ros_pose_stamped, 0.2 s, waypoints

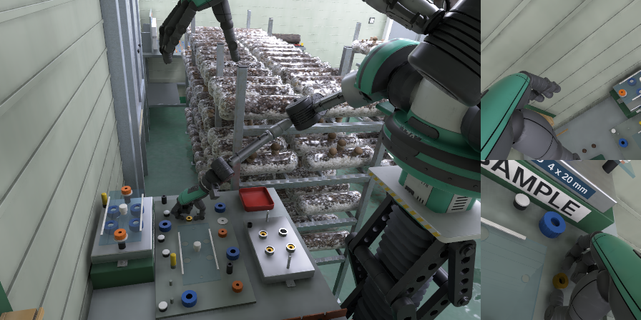R 541 -332 7, 1 1 -100, 98 -21 1, 16, tips 17 25 107, 18 69 108, 7 44 74, -10 40 66, -22 39 59. L 533 -51 604, 0 0 -100, -100 0 0, 96, tips 15 12 123, 21 -106 124, 4 -106 125, -13 -107 122, -28 -104 102. Base. Camera 604 525 720, -22 -85 -48, -97 22 6
right_pose: {position: {x: 0.5412, y: -0.3319, z: 0.0068}, orientation: {x: -0.778, y: -0.628, z: -0.006, w: 0.001}}
right_gripper: {position: 0.0165}
right_thumb: {thumb_x: 0.0173, thumb_y: 0.0247, thumb_z: 0.1068}
right_index: {index_x: 0.0176, index_y: 0.0686, index_z: 0.1081}
right_middle: {middle_x: 0.0066, middle_y: 0.0437, middle_z: 0.0737}
right_ring: {ring_x: -0.0098, ring_y: 0.0399, ring_z: 0.0660}
right_little: {little_x: -0.0215, little_y: 0.0388, little_z: 0.0593}
left_pose: {position: {x: 0.5330, y: -0.0508, z: 0.6044}, orientation: {x: 0.707, y: -0.707, z: -0.002, w: 0.000}}
left_gripper: {position: 0.0960}
left_thumb: {thumb_x: 0.0150, thumb_y: 0.0120, thumb_z: 0.1231}
left_index: {index_x: 0.0211, index_y: -0.1057, index_z: 0.1242}
left_middle: {middle_x: 0.0039, middle_y: -0.1062, middle_z: 0.1253}
left_ring: {ring_x: -0.0126, ring_y: -0.1069, ring_z: 0.1215}
left_little: {little_x: -0.0281, little_y: -0.1044, little_z: 0.1022}
base: {forward: 0.0000, left: 0.0000, turn_left: 0.000}

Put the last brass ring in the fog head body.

right_pose: {position: {x: 0.5415, y: -0.3321, z: 0.0029}, orientation: {x: -0.781, y: -0.624, z: -0.006, w: -0.001}}
right_gripper: {position: 0.0161}
right_index: {index_x: 0.0176, index_y: 0.0683, index_z: 0.1081}
right_middle: {middle_x: 0.0066, middle_y: 0.0435, middle_z: 0.0728}
right_ring: {ring_x: -0.0099, ring_y: 0.0398, ring_z: 0.0659}
right_little: {little_x: -0.0215, little_y: 0.0393, little_z: 0.0592}
left_pose: {position: {x: 0.5328, y: -0.0509, z: 0.6047}, orientation: {x: 0.707, y: -0.707, z: 0.000, w: 0.000}}
base: {forward: -0.0005, left: 0.0001, turn_left: 0.000}
